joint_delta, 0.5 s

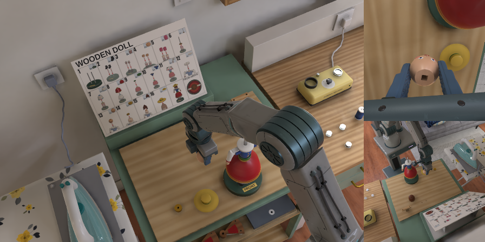R joints -7 29 -3 105 2 46 -81, 552 34 157, 0 0 -100, -99 12 0, 40. Torso joints 492. Camera 71 355 1201, 50 -28 -82, -60 -79 -10

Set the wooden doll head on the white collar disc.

R475377428482509648762495
